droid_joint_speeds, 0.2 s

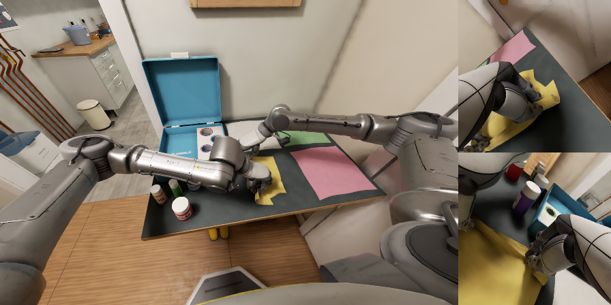R joints 58 67 -63 119 100 -52 -33, 548 -180 30, 0 2 -100, 3 100 2, 0, tips 18 49 132, 26 56 134, 6 59 135, -11 54 132. L joints 74 23 -83 123 56 -53 27, 400 -175 30, 0 -1 -100, 3 100 -1, 0, tips 18 -46 133, 27 -57 137, 6 -63 133, -11 -56 132. Torso joints 684. Base. Head -12 46. Camera 135 -18 534, 68 -14 -72, -20 -98 0

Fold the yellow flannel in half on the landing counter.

[0.00, 0.00, 0.00, 0.00, 0.00, 0.00, 0.00, 1.00, 0.000, 0.000, 0.000, 0.000, 0.000, 0.000, 0.000, 0.000, 0.000, 0.000, 0.000, 0.000, 0.00, 0.00, 0.00, 0.00, -0.01, 0.00, 0.00, 1.00, 0.000, 0.000, 0.000, 0.000, 0.000, 0.000, 0.000, 0.000, 0.000, 0.000, 0.000, 0.000, 0.000, 0.000, 0.000, 0.00, 0.00, 0.00]
